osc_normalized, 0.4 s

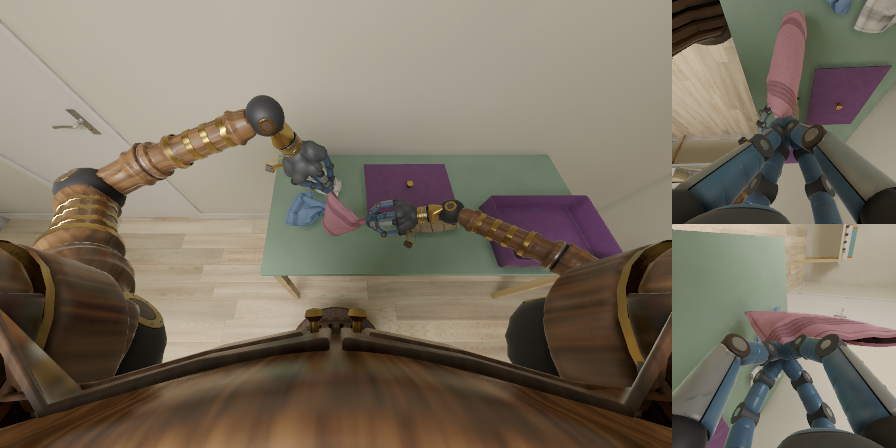R 514 -131 1024, 12 88 -45, 74 22 63, 2, tips 0 -12 175, 10 -2 173, -2 10 173, -12 -1 174. L 539 28 1209, 1 -44 -90, 73 61 -29, 0, tips 0 10 183, 7 -1 182, -5 -6 182, -13 5 181. Base. Head 0 62. Camera 101 -2 1786, 47 0 -89, 0 -100 0

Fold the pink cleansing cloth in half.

[0.031, -0.128, 0.090, -0.219, 0.028, 0.046, 1.00, 0.000, 0.000, 0.000, 0.000, 0.000, 0.000, 0.000, 0.000, 0.000, 0.000, 0.000, 0.000, -0.003, 0.058, -0.080, 0.042, 0.162, 0.342, 1.00, 0.000, 0.000, 0.000, 0.000, 0.000, 0.000, 0.000, 0.000, 0.000, 0.000, 0.000, 0.000, 0.000, 0.000, 0.000, 0.000, 0.000]
